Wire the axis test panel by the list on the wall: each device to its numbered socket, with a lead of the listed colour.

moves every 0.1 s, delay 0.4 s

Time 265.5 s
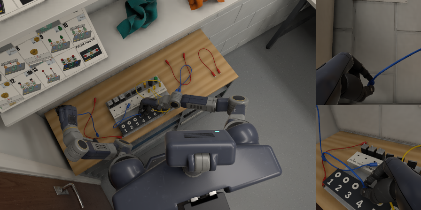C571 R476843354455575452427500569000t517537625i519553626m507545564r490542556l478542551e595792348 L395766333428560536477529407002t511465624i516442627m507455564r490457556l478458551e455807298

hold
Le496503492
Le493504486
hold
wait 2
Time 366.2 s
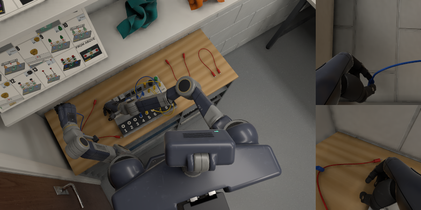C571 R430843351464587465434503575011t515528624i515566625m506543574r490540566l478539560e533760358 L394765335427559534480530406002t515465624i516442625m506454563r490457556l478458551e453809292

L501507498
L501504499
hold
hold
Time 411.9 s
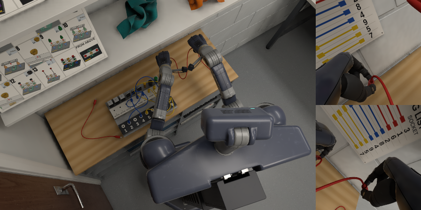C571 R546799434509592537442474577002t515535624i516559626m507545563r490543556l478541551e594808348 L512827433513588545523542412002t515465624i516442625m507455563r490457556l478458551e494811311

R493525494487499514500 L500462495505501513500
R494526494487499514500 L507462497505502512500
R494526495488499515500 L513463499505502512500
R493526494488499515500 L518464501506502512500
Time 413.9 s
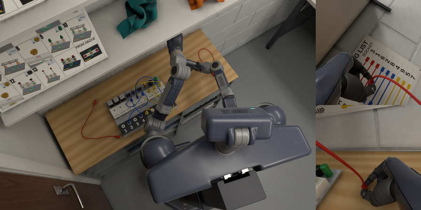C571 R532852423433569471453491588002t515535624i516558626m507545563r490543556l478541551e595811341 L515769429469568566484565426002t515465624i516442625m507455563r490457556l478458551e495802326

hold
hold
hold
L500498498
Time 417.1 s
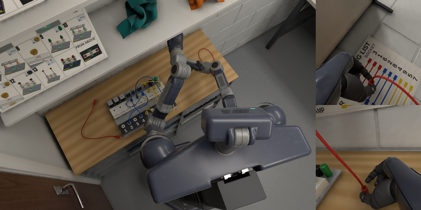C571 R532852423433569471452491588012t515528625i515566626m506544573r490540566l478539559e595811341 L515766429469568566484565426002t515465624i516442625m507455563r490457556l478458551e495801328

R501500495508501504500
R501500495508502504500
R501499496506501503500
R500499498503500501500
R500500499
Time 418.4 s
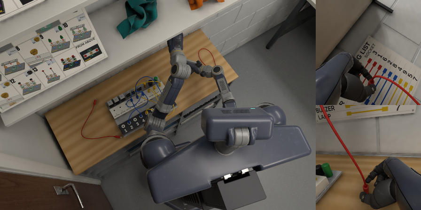C571 R532853422429568480455478586011t515528625i515566626m506543574r490540566l478539559e595813336 L515766429469568566484565426002t515465624i516442625m507455563r490457556l478458551e495801328

hold
hold
R501499499
hold
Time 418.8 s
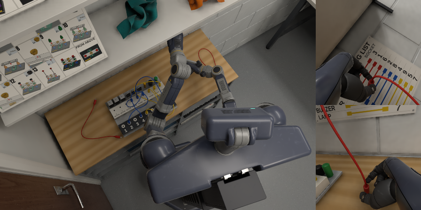C571 R532852422429568480455478586011t515528625i515566626m506543574r490540566l478539559e595813335 L515766429469568566484565426002t515465624i516442625m507455563r490457556l478458551e495801328

R501499500
hold
hold
hold
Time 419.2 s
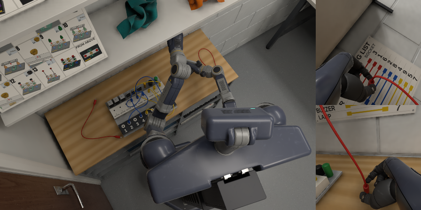C571 R532852422429568480455478586011t515528625i515566626m506543574r490541566l478539559e595813335 L515766429469568566484565426002t515465624i516442625m507455563r490457556l478458551e495801328

Rt500506500i500493500
hold
Rt500506500i501492500
Rt500506500i501492500
Rt500504499i501495499
Rt501510496i502489495m500500498r500500498l501500498
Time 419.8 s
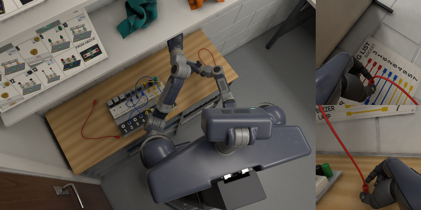C571 R532852422429568480455478586010t515529625i515565626m506543574r490540566l478539559e595813336 L515766429469568566484565426002t515465624i516442625m507455563r490457556l478458551e495801328

Rt501516494i503482492m500500497r500500497
Rt502519493i503483492m500500497l501500497
Rt502520493i503482492m500500497r500500497
Ri503482493m500500497r500500497l500500498
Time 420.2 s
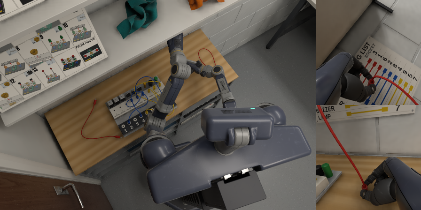C571 R532852422429568480455478586002t515534625i516559627m506543574r490541566l478539559e595813336 L515766429469568566484565426002t515465624i516442625m507455563r490457556l478458551e495801328

Rm500500497r500500497l500500498
Rm500500497r500500497l500500498
hold
Rm500500497r500501497l500501498
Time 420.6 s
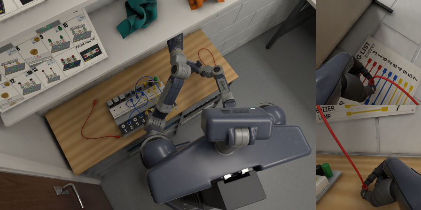C571 R532852422429568480455478586001t515534624i517557626m506543571r490540563l479540557e595813336 L515766429469568566484565426002t515465624i516442625m507455563r490457556l478458551e495801328

hold
Rm500500497l500501498
Rm500501498r499501498l500501498
hold
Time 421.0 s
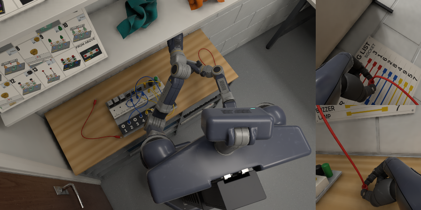C571 R532852422429568480455478586001t515535624i517558626m506544567r490540560l479540554e595813336 L515766429469568566484565426002t515465624i516442625m507455563r490457556l478458551e495801328

hold
hold
Lt503483494
hold
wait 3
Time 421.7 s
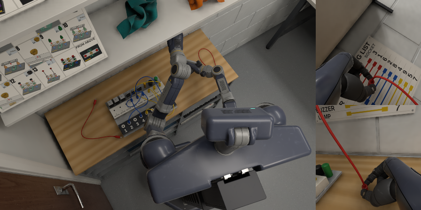C571 R532852422429568480455478586001t515535624i517558626m506545563r490542556l478541551e595813336 L515766429469568566484565426002t515465624i516442625m507455563r490457556l478458551e495801328

Rt503518494m500500499r500501500
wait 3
Rt500516495i502483494
Rt499510497i501488496r500501499
Rt499508498i501490497r500501500
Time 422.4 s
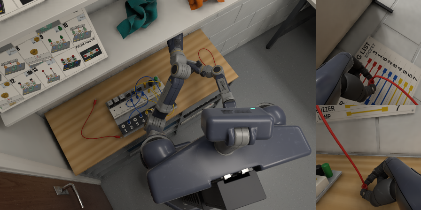C571 R532852422429568480455478586001t517535624i517558626m506545563r490542556l478541551e595813336 L515766429469568566484565426002t515465624i516442625m507455563r490457556l478458551e495801328

Rm500500501
hold
Rt500508498i501492497
R499499498t500503499i501497499
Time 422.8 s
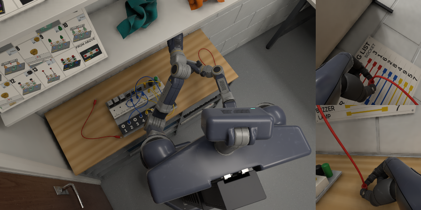C571 R532852422429568480455478586002t517535625i516558626m506545563r490543556l478541551e595813336 L515766429469568566484565426002t515465624i516442625m507455563r490457556l478458551e495801328

R498499498t500499500i500501500m500500499
Rt500498500i500502500
Rt500497500i499503500
Rt500496500i499504500
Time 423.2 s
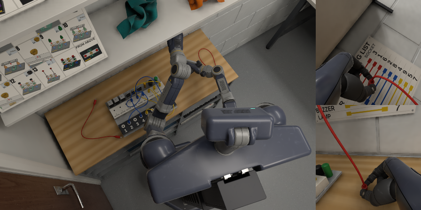C571 R532852422429568480455478586002t517534625i516558626m506545563r490543556l478541551e595813336 L515766429469568566484565426002t515465624i516442625m507455563r490457556l478458551e495801328

Rt499495500i499507500m500500502r500499502l501498502
Ri500504499m500499507r500497504l501498505
Rt499499499m500499505r500498507l501498505
Rm500499507l500499503
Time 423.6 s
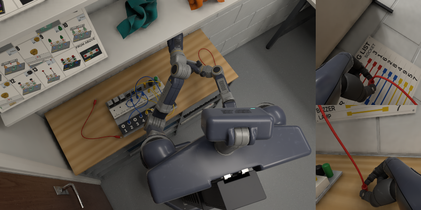C571 R532852422429568480455478586006t517532625i516561626m506545563r490543556l478541551e595813335 L515766429469568566484565426002t515465624i516442625m507455563r490457556l478458551e495801328

Rm500500505l500500502
Rm500500505r500500502l500500502
Rr500500502
Rm500500502l500500502
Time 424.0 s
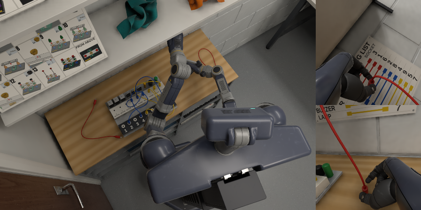C571 R532852422429568480455478586012t516528625i515566625m506543568r490541560l479539555e595813335 L515766429469568566484565426002t515465624i516442625m507455563r490457556l478458551e495801328

R500499498r500500502
R500500497r500499501
R500500497
Rl501500501
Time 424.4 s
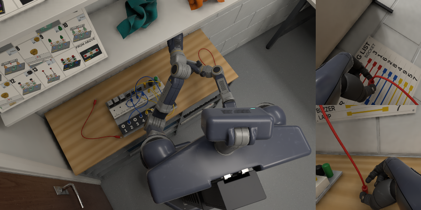C571 R532852422429568480455478586012t515528624i515566625m507543573r490541564l479539558e595813335 L515766429469568566484565426002t515465624i516442625m507455563r490457556l478458551e495801328

R499499498
Lt504483494
R500499499
hold
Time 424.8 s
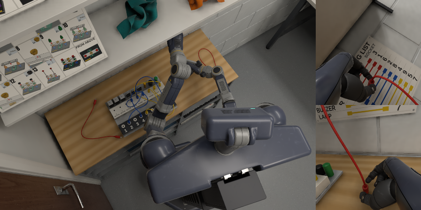C571 R532853421429568480455478586011t515528624i515566625m507543574r490540566l478539559e595813335 L515766429469568566484565426002t515465624i516442625m507455563r490457556l478458551e495801328

hold
hold
R500499500
hold
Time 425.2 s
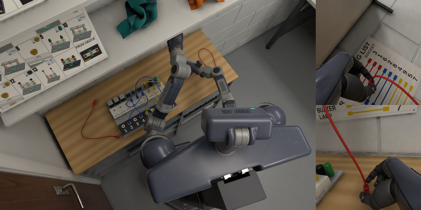C571 R532853421429568480455478586011t515528624i515566625m507543574r490540566l479539560e595813335 L515766429469568566484565426002t516465624i516442625m507455563r490457556l478458551e495801328

hold
Ri500499500
Rt499504500i500496500
hold
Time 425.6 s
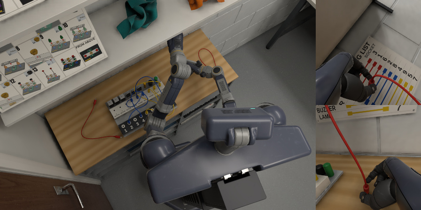C571 R532852421429568480455478586011t515528624i515566625m507543574r490540566l479539560e595813335 L515766429469568566484565426002t517465624i516442625m507455563r490457556l478458551e495801328

Rt500504500i500495500
Rt500503500i500495500
Rt500503500i500495500
Rt500503500i501495500
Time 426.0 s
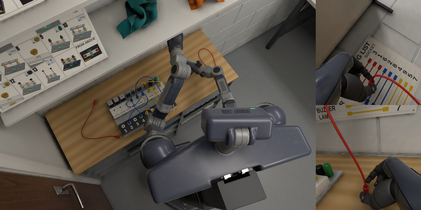C571 R532852421429568480455478586010t515529624i515565625m507543574r490540566l479539560e595813335 L515766429469568566484565426002t517465624i516442625m507455563r490457556l478458551e495801328

Ri501496499
Rt501509497i502490496m500500498r500501498l500500498
Rt502516495i503485494m500500497r500500497l500500497
Rt502517494i502485494m500500497l501500497
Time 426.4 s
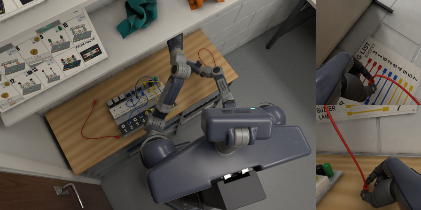C571 R532852421429568480455478586004t515533624i516560626m507543574r490540566l479539560e595813335 L515766429469568566484565426002t517465624i516442625m507455563r490457556l478458551e495801328

Rt502517494i502484494m500500497r500500497l501501497
Rm500500497r500500497 Lt501483494i502516494
Rm500500497l500500498
Rm500500497r500500497l500500498
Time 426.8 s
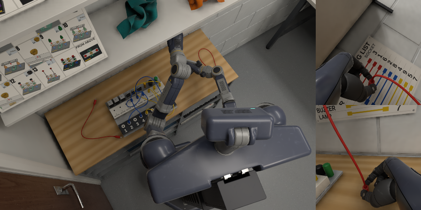C571 R532852421429568480455478586002t515534624i517558625m507543572r490540564l479539558e595813335 L515766429469568566484565426002t517465624i516442625m507455563r490457556l478458551e495801328

L499500498
R500494499m500500497r500501497l500501498 L490506490499499498500
R500487499 L478515479497498496500
R500479498m500500497r500501498l500501498 L469522471495496492500
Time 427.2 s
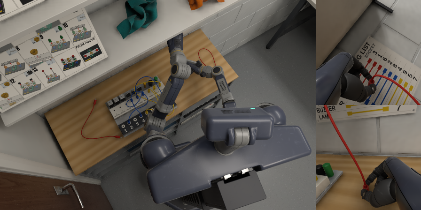C571 R532852421429568480455478586001t515535624i516558625m507543569r490540561l479540555e595813335 L515766429469568566484565426002t516465624i516442625m507455563r490457556l478458551e495801328

R500473498500501499500 L465525468492493489500
R499468498499501499500 L465525468491492487500
R497465496498501499500m500501499r499501499l500501499 L466524470491492486500
R494464490497502499500 L467523471492492485500
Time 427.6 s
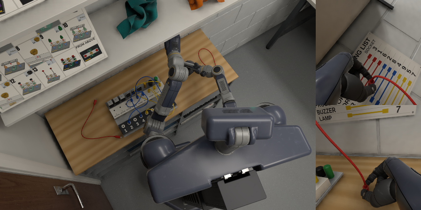C571 R532850421429568480455478586001t515535624i516558625m507544566r490541558l479540553e596813335 L511770425470571564487564424002t516465624i516442625m507455563r490457556l478458551e494804324

R490466483497502499500 L469522472493491484500
R486469479497502499500m500501499r500502499 L470522473493491484500
R485471478497502499500 L471521474494492484500
R485471477497502499500 L471521475495492484500
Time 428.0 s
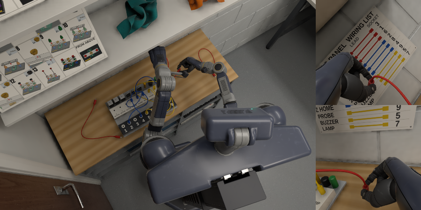C571 R532837421430568480456480587001t515535624i516558625m507544564r490541557l478541551e596814333 L496781412478582552507555417002t516465624i516442625m507455563r490457556l478458551e492810312

R484472476497502498500 L471522476496491483500
R482474476497502498500 L471522477496491483500
R480475478497503499500 L470522477497492483500
R477477479497502499500 L469522477499492483500
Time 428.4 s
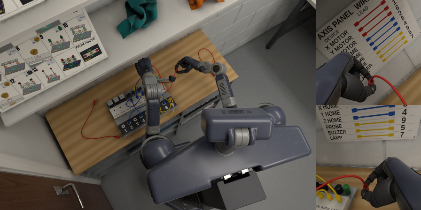C571 R526823412430569480459484590002t515535624i516558625m507545563r490543556l478542551e596815329 L483791400494591542529542414002t516465624i516442625m507455563r490457556l478458551e492814303

R474478480497502499500 L469524477499492483500
R471480482497502499500 L469526476500492483500
R469482483497502499500 L469527475501491483500
R468484485497502500500e490495516 L470531476502491484500
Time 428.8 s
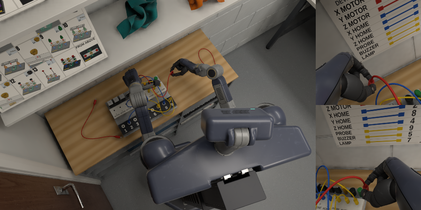C571 R519812403431570480462489592002t515535624i516558625m507545563r490543556l478542551e595815327 L471801390512592537549527417002t516465624i516442625m507455563r490457556l478458551e493815295

R467486486497502500500 L473537478502492484500
R466488488497502499500 L482543484503493485500
R465489489498502499500 L492546492503493487500
R467491491 L499539497502495491500
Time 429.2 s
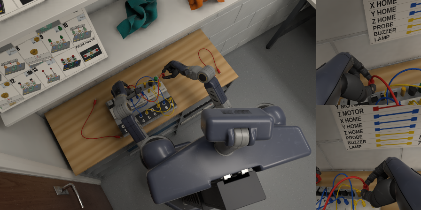C571 R506803395432570478465494593002t515535624i516558625m507545563r490543556l478542551e591814331 L458812380531586540564512424002t516465624i516442625m507455563r490457556l478458551e496816287

R471493492499501500500 L501526499501497496500
R481495495 L504516496
L507512491
L507506491501500500500
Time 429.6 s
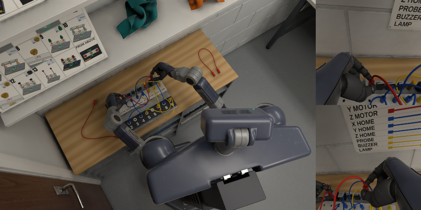C571 R491798390432570478467499595002t515535624i516558625m507545563r490543556l478542551e585811338 L450830373545575548574499432002t516465624i516442625m507455563r490457556l478458551e501817281

R502499499 L504501495
L501499499500500500500
hold
hold
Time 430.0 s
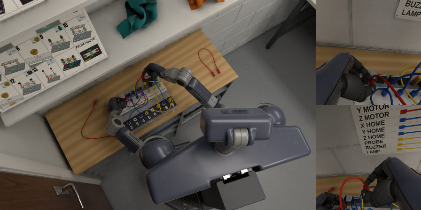C571 R482796388432570477468500595002t515535624i516558625m507545563r490543556l478542551e580808341 L451839372546573550575497434002t516465624i516442625m507455563r490457556l478458551e504816277

hold
L502499499
R502499498
L502499499
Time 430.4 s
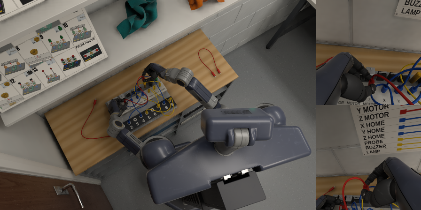C571 R482796388432570477468500595002t515535624i516558625m507545563r490543556l478542551e580808341 L452840371547573550575497434002t516465624i516442625m507455563r490457556l478458551e505816276

hold
hold
L502503500501500503500
L502506500502500506500
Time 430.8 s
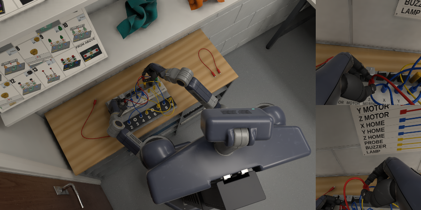C571 R482796388432570477468500595002t515535624i516558625m507545563r490543556l478542551e580808341 L452840371547573550575497434002t516465624i516442625m507455563r490457556l478458551e505816276

L502506500t501484494i503518493
L501505499501500502500
L501507498
L502508498
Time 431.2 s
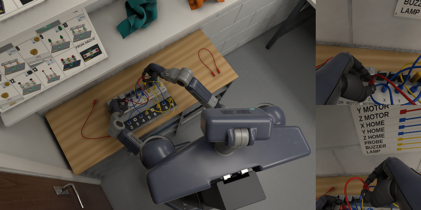C571 R482796388432570477468500595002t515535624i516558625m507545563r490543556l478542551e580808341 L452841371544574551575500434002t516465624i516442625m507455563r490457556l478458551e505816275

R501500500
R501500500
hold
hold
